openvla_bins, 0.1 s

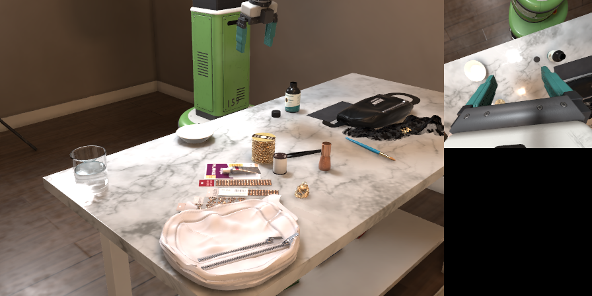R 95 -302 1413, -8 82 57, 81 -28 52, 94. Camera 1209, -1 -91 -41

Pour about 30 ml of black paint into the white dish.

138 127 132 138 132 136 255
